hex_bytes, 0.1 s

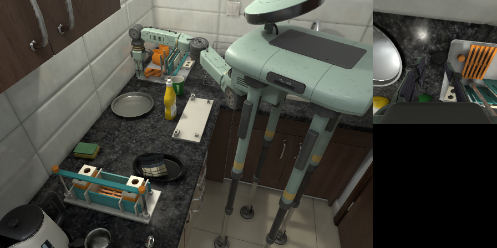R -270 815 1421, 0 100 -1, 17 1 99, 45. Base. Camera 907, 0 65 76, 100 0 0

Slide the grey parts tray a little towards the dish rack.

81C88A82280880A8479FA800800800
